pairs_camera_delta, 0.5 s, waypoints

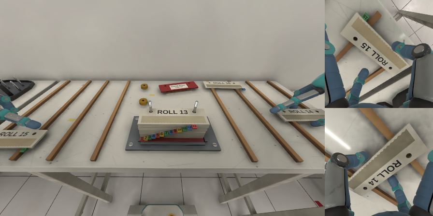R 400 17 303, -1 74 68, 1 -68 74, 48, tips 0 -31 124, 96 0 109, 0 31 123, -95 0 110. L -353 44 226, 0 73 68, 2 68 -73, 56, tips 0 35 123, 95 0 110, 0 -35 123, -93 0 111. Base. Head 0 43. Camera 233, 0 -73 -68

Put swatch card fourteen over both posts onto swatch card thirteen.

R: position x=-10 y=-16 z=-18 grip=-21 thumb thumb_x=+0 thumb_y=+8 thumb_z=-2 index index_x=-5 index_y=+0 index_z=+4 middle middle_x=+0 middle_y=-12 middle_z=-4 ring ring_x=+3 ring_y=+0 ring_z=+3 | L: position x=+0 y=+0 z=+1 grip=-1 thumb thumb_x=+0 thumb_y=+0 thumb_z=+0 index index_x=+1 index_y=+0 index_z=-1 middle middle_x=+0 middle_y=+0 middle_z=+0 ring ring_x=-3 ring_y=+0 ring_z=-3 | base forward=+1 left=+0 turn_left=+0.0 | head pan=+0.1 tilt=+0.0
